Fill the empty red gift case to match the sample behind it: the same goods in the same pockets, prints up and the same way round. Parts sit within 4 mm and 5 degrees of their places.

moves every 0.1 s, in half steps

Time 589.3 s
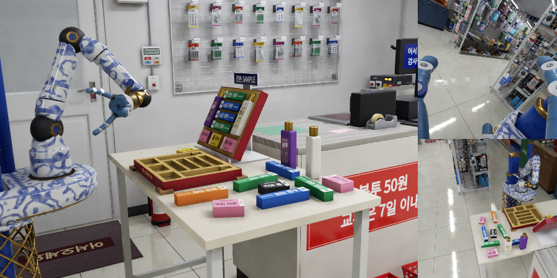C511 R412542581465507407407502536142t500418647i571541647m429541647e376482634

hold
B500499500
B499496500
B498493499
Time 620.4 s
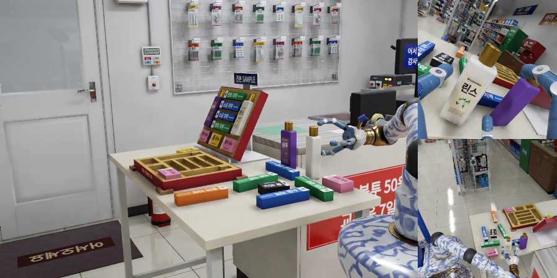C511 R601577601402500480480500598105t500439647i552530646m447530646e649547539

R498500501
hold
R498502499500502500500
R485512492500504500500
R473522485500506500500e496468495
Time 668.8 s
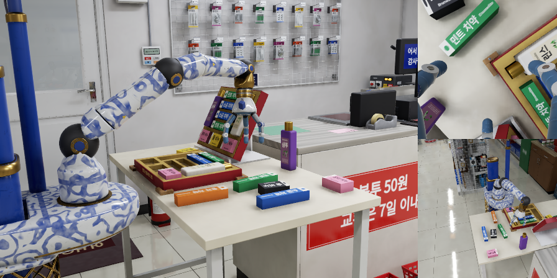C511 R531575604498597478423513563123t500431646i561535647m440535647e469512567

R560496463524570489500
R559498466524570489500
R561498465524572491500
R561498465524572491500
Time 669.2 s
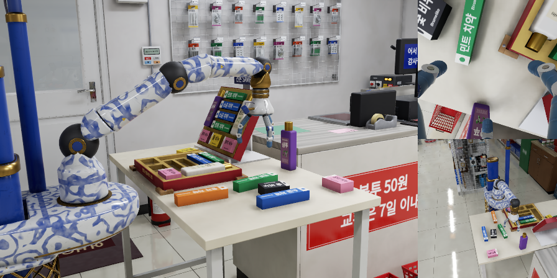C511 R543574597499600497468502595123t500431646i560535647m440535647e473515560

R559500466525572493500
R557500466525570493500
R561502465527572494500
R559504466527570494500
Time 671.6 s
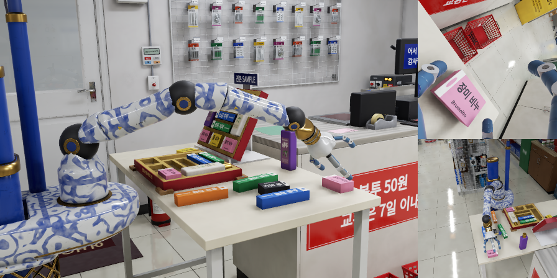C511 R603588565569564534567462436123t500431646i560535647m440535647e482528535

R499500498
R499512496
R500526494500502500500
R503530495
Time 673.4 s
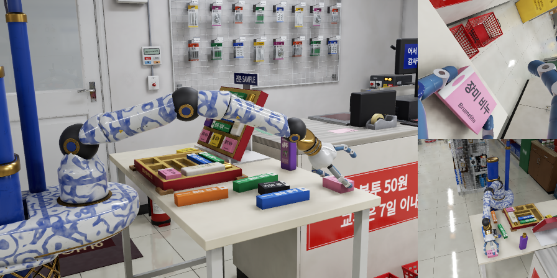C511 R604596564569564533566462435105t500446646i560535647m450530647e483533534

Rt500510497m509492499
Rt500512497m510489499
Rt500512498m512486499
Rt500512500m514482499
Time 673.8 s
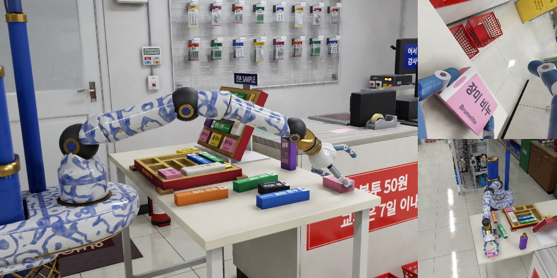C511 R604596564569564533566462435103t500449644i560535647m450531646e483533534

hold
R500496500
R500484500
R498470501
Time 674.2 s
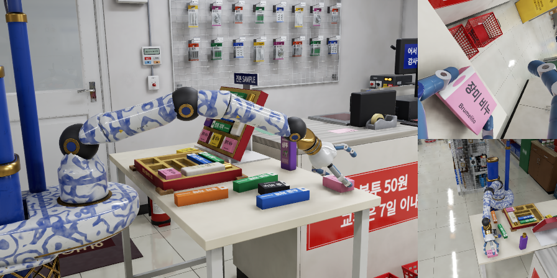C511 R604595564569564533566462435104t500448646i560535647m451529646e483532534

R487456504498500501500
R474446512
R447444524500500500500
R420448534
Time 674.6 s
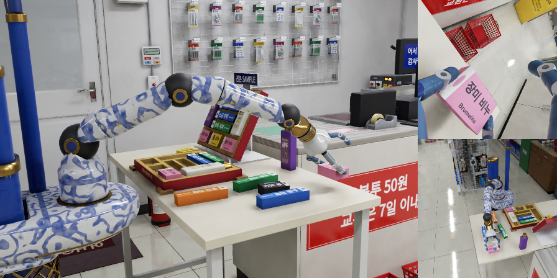C511 R598585567570564533566461436104t500448646i560535647m451529646e478520535

R402456542
R399468545
R395474548
R393478548
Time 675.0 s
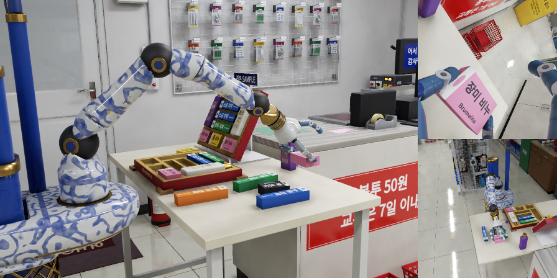C511 R577577577570564533566461435104t500448646i560535647m451529646e464500535

R391482549
R393486548
R393488548
R391490549
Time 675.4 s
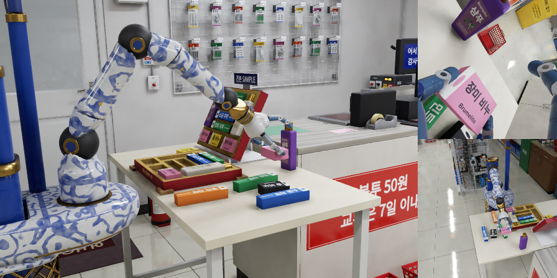C511 R553574587570564533566461436104t500448646i560535647m451529646e448487539

R391492549
R390494552
R393494548
R391496549501498502500
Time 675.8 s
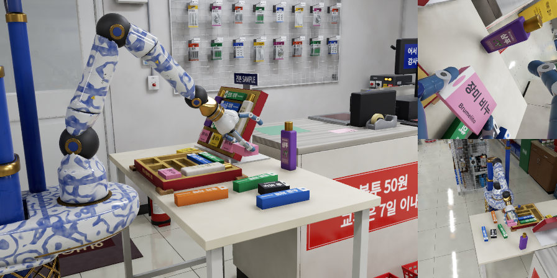C511 R533572596570564533566461436104t500448646i560535647m451529646e432480546

R392498551
R392498551
R390500552
R390502550
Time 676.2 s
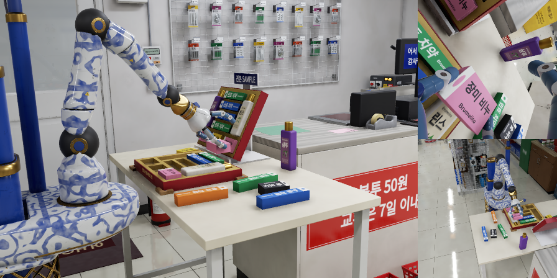C511 R506572608570564533566461436104t500448646i560535647m451529646e417476549

R392504551501498502500
R390506552
R390508550
R391508549
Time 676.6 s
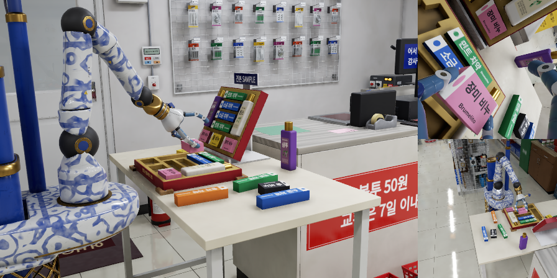C511 R486572617569563534566461436104t500448646i560535647m451529646e408475549

R392512551
R392514551499498502500
R391520549
R395524546
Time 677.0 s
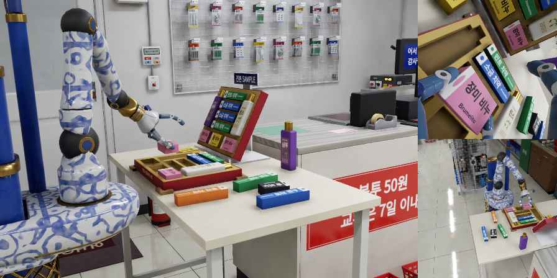C511 R459576629569564534567461437104t500448646i560535647m451529646e408475554

R410528541
R427530534
R452530523501500502500
R474528512
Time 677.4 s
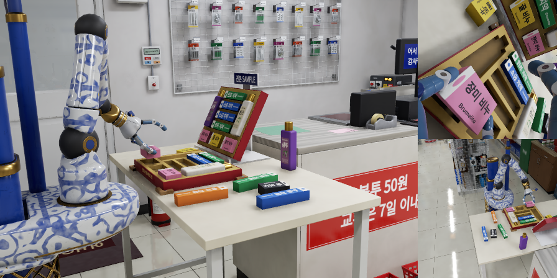C511 R444581636569564534567461437104t500448646i560535647m451529646e414479565

R491516505
hold
R499500498
hold
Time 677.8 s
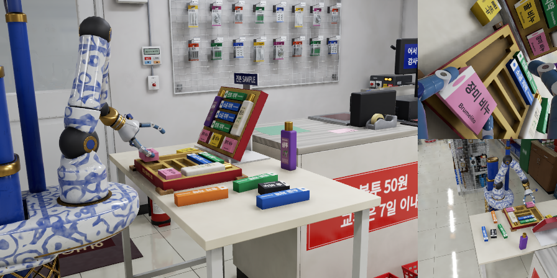C511 R443584637569564534567462436104t500448646i560535647m451529646e415480568

R500500500499500502500
R507504502491500511500
R512508507487500519500
R508510506490498515500
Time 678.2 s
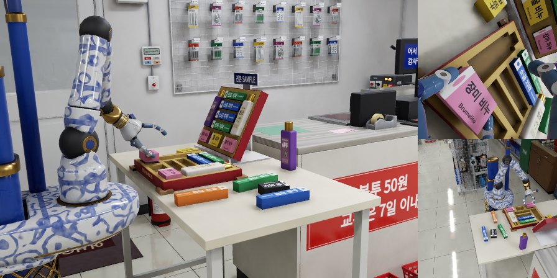C511 R444585637564571530570463439104t500448646i560535647m451529646e416479567

R503512503
R504510501501500502500
R507506502
R503506497502500493500
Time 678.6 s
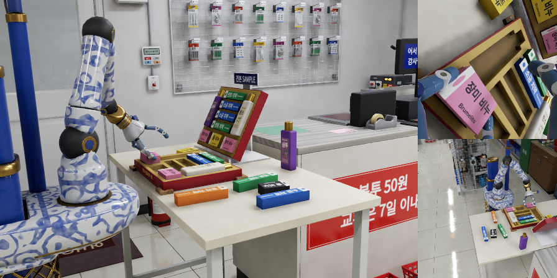C511 R445588638561573530571465439104t500448646i560535647m451529646e418480568

R496510495506500486500
R492516494508500485500
R493516496506500486500
R495510497503500491500
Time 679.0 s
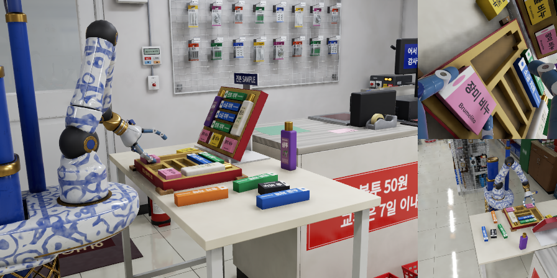C511 R444590637568565533568461438104t500447646i560535647m451529646e419483574

hold
hold
hold
Rt500499500m501499500
R502500501t500499500m500499500
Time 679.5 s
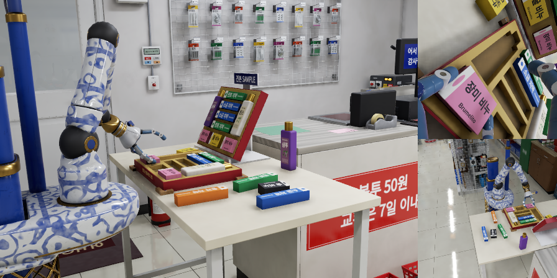C511 R443591637569564533567460437104t500447646i560535647m451529646e419483575

Ri501501500m499500500
Rt500499500i502501500m499500500
R500496500t500498500i503502500m498501500
R500492500t500497500i503502500m497501500
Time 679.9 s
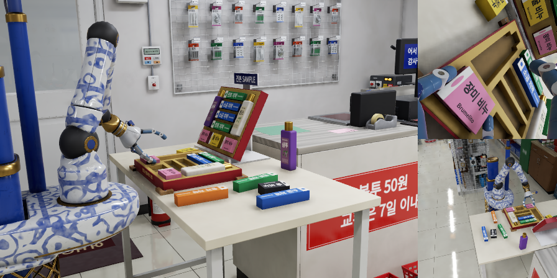C511 R443590637569564533567460437109t500444646i563536647m449531646e419483575

R500488500i501501500
R500482500t500496500i499499500m497501500
R500472500t500494501i497498500m496502500
R502464499t500494501i497498500
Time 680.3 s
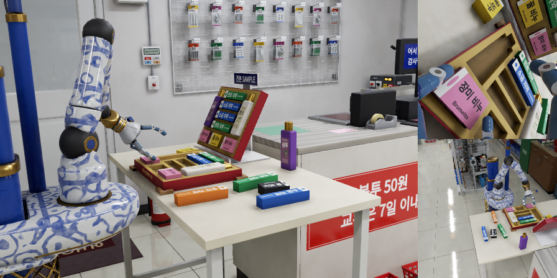C511 R443585637569564533567460437114t500439646i562536647m445532646e417481571

R508450500502500499500t500495501i497498500
R518434497504500499500i497498500m499500500
R542420487509502495500t500499500i496498500
R569416479514504492500i497498500
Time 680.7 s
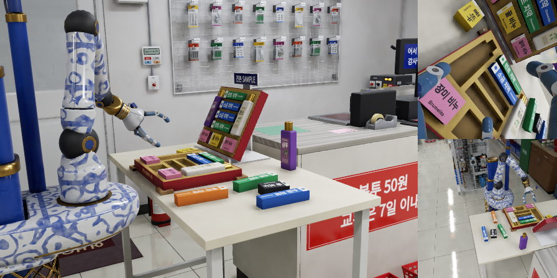C511 R448573636571562535566461436115t500435647i558534647m444533646e409476557

R591428475517506489500
R605442473519506488500
R612456469519506488500
R615466466521506487500
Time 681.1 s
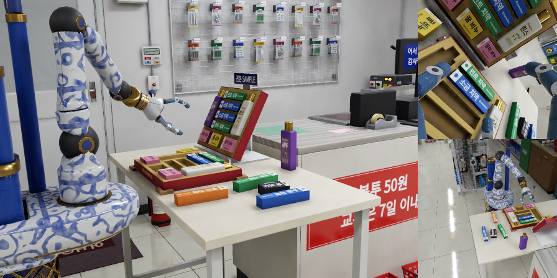C511 R470560630576551540560465428114t500435647i557533647m444533646e402475547

R619476466523504487500
R620484468523504487500
R622490468523504487500
R622496468523504487500
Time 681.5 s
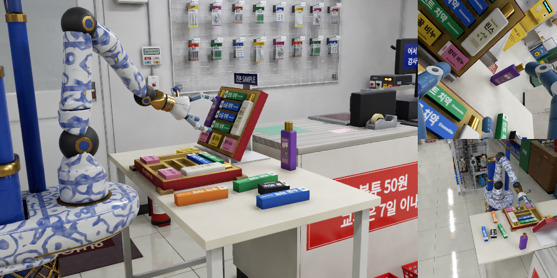C511 R499555622582535545555474421114t500435647i557533647m444532646e409475549

R622502470524502489500
R623508472526500488500
R624514474526500488500
R622520474524500489500
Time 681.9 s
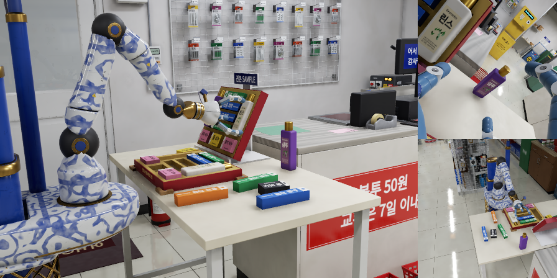C511 R526556617584521550553485417114t500435647i557533647m444532646e429479554

R618528477524500489500
R620536481524498491500
R617544486522498491500
R611554488521498492500
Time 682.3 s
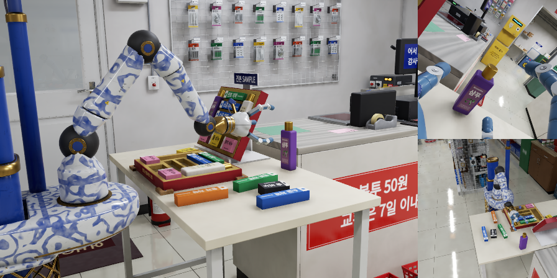C511 R551563613585507552553495415114t500435647i557533647m444533646e453492554

R593560495517498493500
R572562504513498494500
R545554510508498498500
R524540510504498499500
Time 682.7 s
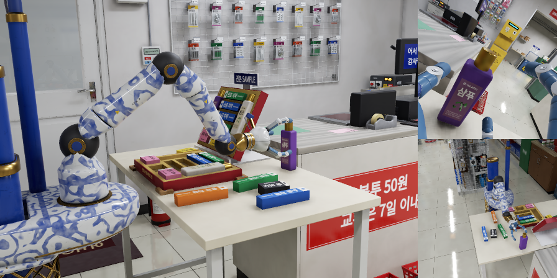C511 R565574613584501554554500416114t500435647i557533647m444532646e469508554

R510524505
hold
hold
hold
R506512513t500502500i498499500m503498501
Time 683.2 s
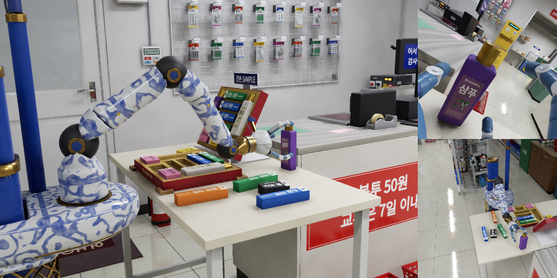C511 R566576614584500554554500416114t500435647i557533647m444532646e472511555

R513524523500498500500t500504500i496498500m504498501
R516528525
R514522519i496498500m505497500
R513516515t500512500i483490500m517490499
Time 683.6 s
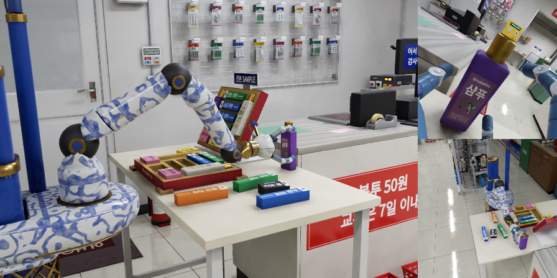C511 R569581618584500555555500416107t500439647i553531647m447531647e475517557

R513514509t500499500i499499500m500499500
R507508504t500509500i488493500m510494500
Rt500495500i508504500m491505500
hold
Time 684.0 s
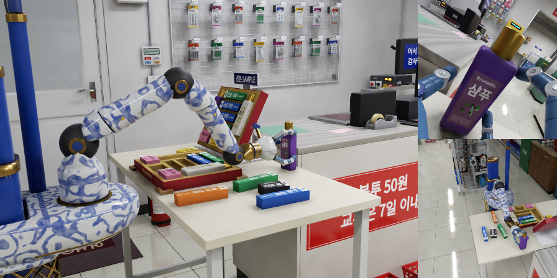C511 R571583620584500555555500416088t500446647i544525647m456525647e476519558

Ri508505499
hold
Rt500514500i491495500m509495500
Rt500524501i484490501m517490501
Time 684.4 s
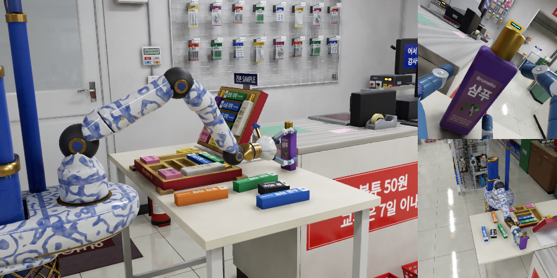C511 R571583619584500555555500416100t500443647i550529647m449529647e476519558

Rt500515504i492495504m509495504
Rt500512504i493496504m508496504
Rt500510504i493495503m507495503
Rt500513503i493495503m507494503
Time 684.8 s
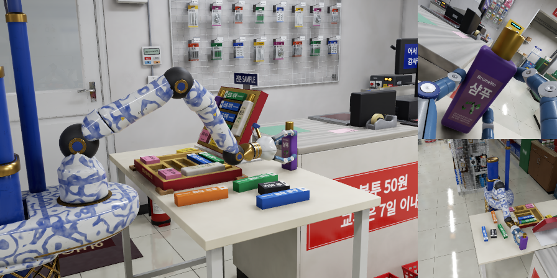C511 R571583619584500555555500416076t500458652i541525651m460525651e476519558

Rt500517500i493493502m507492502
Rt500518499i493491502m508491502
Rt500516498
Rm507490500
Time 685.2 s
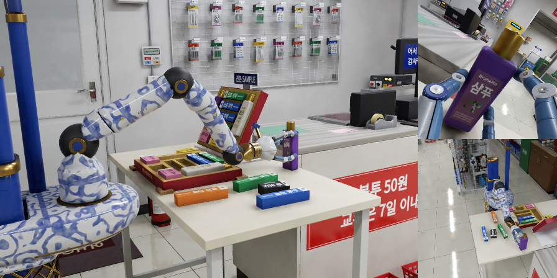C511 R571583619584500555555500416074t500460654i540526653m461526654e476519558

hold
hold
R500484500
R500466500e485474500
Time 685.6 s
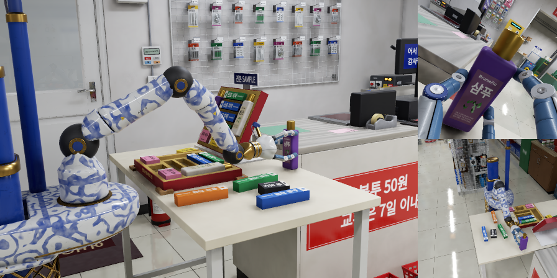C511 R571582619584500555555500416074t500460654i539526654m461526654e476518558

R496442501501500502500e475460499
R490426503499500504500e463444494
R473408508495500510500e441420492
R453394516491500519500e418402491
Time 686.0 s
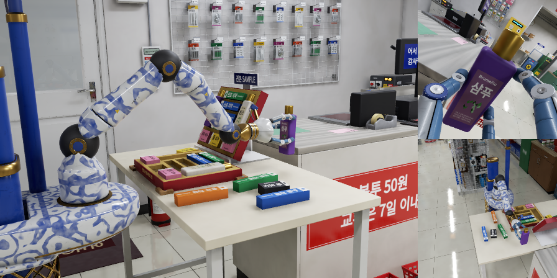C511 R567565621584507554555501416073t500460654i539526654m461526654e467506557

R428398524487500527500e395396492
R411410531481500535500e382406496
R401430534478500540500e382424502
R396444537478500544500
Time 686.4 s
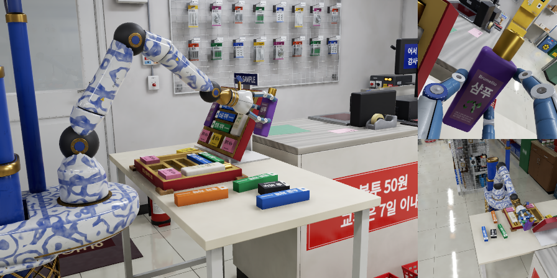C511 R550550626579532552554502416073t500460654i539526654m461526654e443486556

R396458537477500542500
R401470538478500540500
R399478539477502542500e434486530
R394486536476504545500e460494520
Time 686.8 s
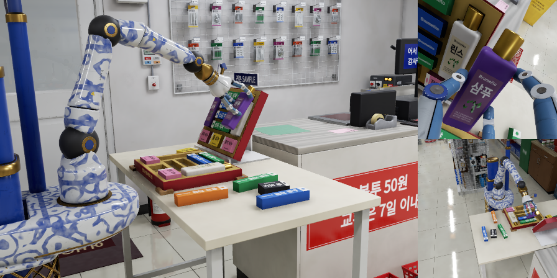C511 R525544635562566542552505415073t500460654i539526654m461525654e424480562

R391498534472506546500
R385510541471504548500
R389524541472504546500
R393536540473504543500
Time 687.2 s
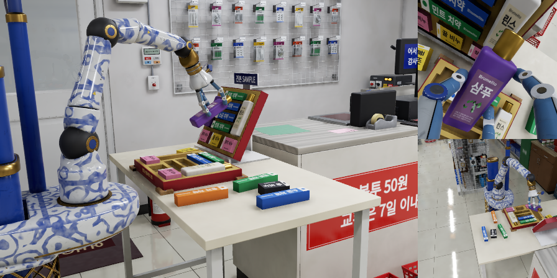C511 R500548642537590524547504412073t500460654i539526654m461525654e421481568

R399550540473502543500
R405564537475502541500
R416580533477504536500
R429592527480504531500
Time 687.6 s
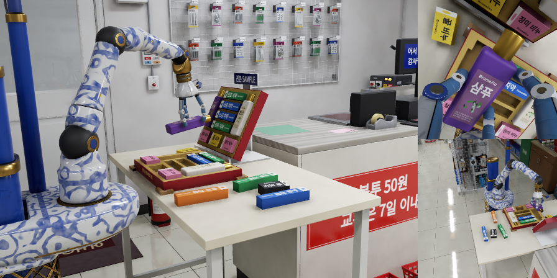C511 R480563649510599507544501410073t500460654i539526654m461525654e424486580

R446600522484502524500
R467594514492500515500
R483578505497500509500
R492554500
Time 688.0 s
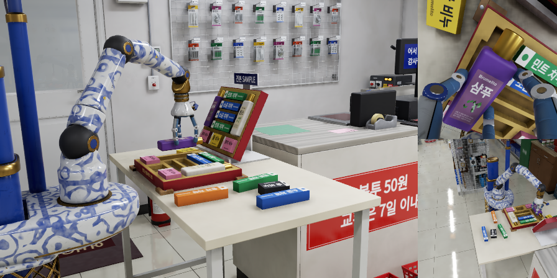C511 R473581651501600500543500410073t500460654i539526654m461525654e427493589

R498532501
R500512500500500500500
hold
hold
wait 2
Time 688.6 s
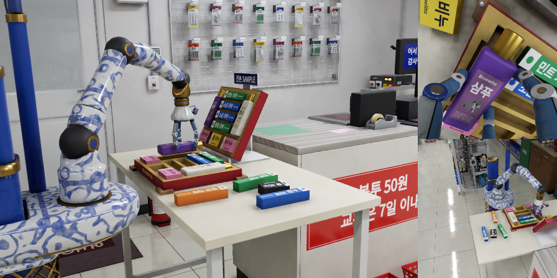C511 R473585652500600500543500410073t500460654i539526654m461525654e428494590

R497506503
R493516506499498502500
R495516506
R499510502
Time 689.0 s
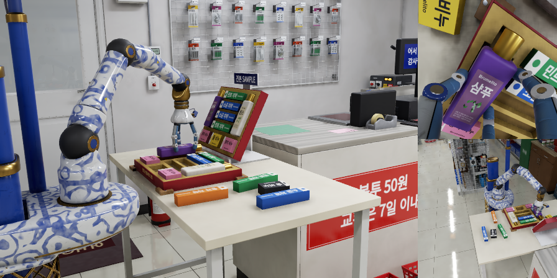C511 R472588653499600499544500410073t500460654i539526654m461525654e428495591

R500508500
R499508498
R499512498
R500514500
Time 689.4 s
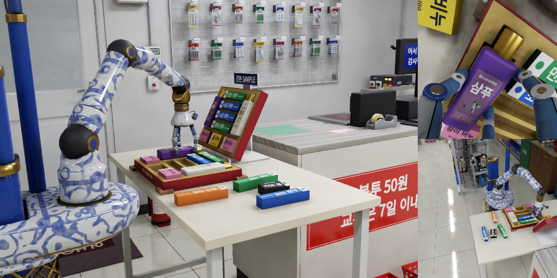C511 R472591652499600499544500410073t500460654i539526654m461525654e429496592

R500518500
R500518500
R498512499
hold
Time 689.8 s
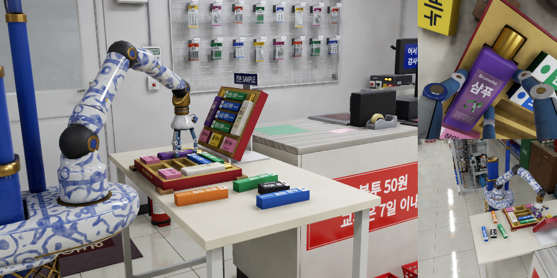C511 R472594653499600499544500410072t500460654i538526654m462526654e429497593

hold
Rt500511499i496494500m505493500
Rt500504500i499498500m501497500
R500498500t500499500i501500500m499500500
Ri502500501m499501501
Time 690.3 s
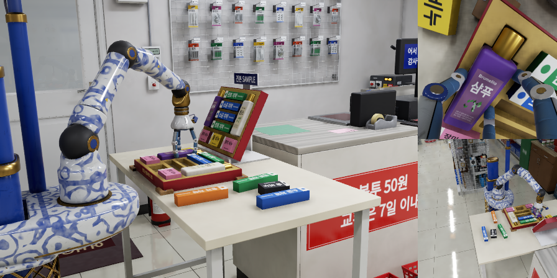C511 R472594653500600500544500410073t500459655i538526654m462526654e429497593

R500494500t500499499i502501501m498501501
R500492500t500498499i502500501
R500486500t500501497i512504499m489504499
R500482500t500504494i521508496m480508496
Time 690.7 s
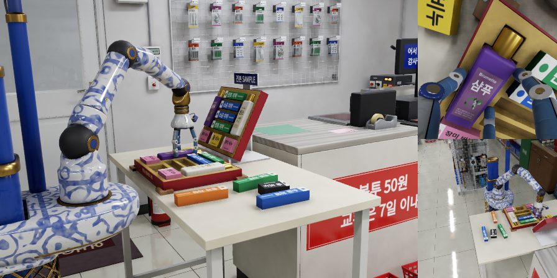C511 R472592653499600500544500410080t500457653i541528655m458528655e429497593

R500476500t500503494i524510494m477510494
R500474500t500499496i520509494m480509494
R499484498t500493498i513507495m487507495
R499496498t500488499i508504497m492504497
